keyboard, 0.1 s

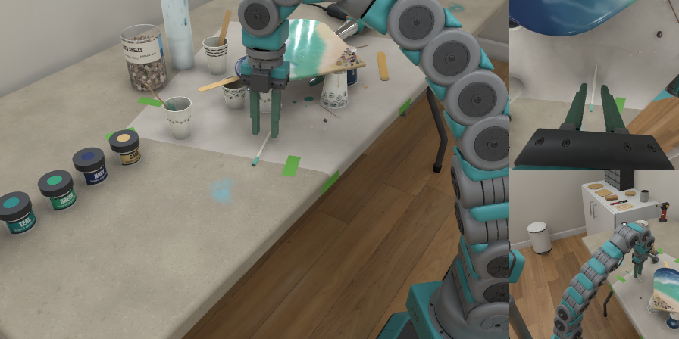R 5 538 783, -2 100 -6, 96 0 -30, 26. Camera 1328, -2 63 77, 100 3 0

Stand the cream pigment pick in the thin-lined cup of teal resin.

> d1 f1 w1 k1 e1
